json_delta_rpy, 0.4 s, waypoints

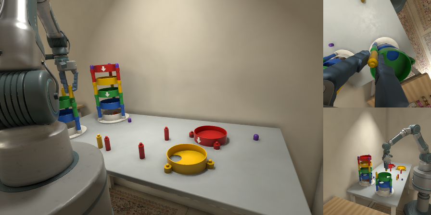R 434 380 252, 0 -1 -100, -62 78 0, 20. Base. Camera -181 -462 397, 86 43 -28, 43 -90 -6

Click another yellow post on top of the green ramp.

{"arm": {"position": {"x": 1.7, "y": 0.4, "z": -4.2}, "rotation": {"roll": 0.1, "pitch": 0.0, "yaw": 0.0}, "grip": 0.01}, "base": {"forward": -0.1, "left": 0.3, "turn_left": 0.0}}
